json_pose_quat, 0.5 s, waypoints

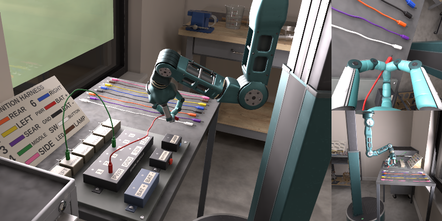R 287 -111 855, -40 -19 -90, -76 61 21, 1, tips 0 -10 137, 5 3 136, -9 5 136. Base. Camera 434 888 1397, -11 -88 -46, -99 9 6
{"arm": {"position": [0.287, -0.111, 0.855], "rotation": [0.228, 0.440, -0.868, -0.006], "gripper": 0.001, "thumb": [0.000, -0.010, 0.137], "index": [0.005, 0.003, 0.136], "middle": [-0.009, 0.005, 0.136]}, "base": [0.000, 0.000, 0.000]}

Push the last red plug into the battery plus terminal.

{"arm": {"position": [0.295, -0.092, 0.887], "rotation": [0.201, 0.430, -0.880, -0.002], "gripper": 0.000, "thumb": [0.000, -0.002, 0.131], "index": [-0.005, -0.003, 0.128], "middle": [0.001, -0.001, 0.129]}}
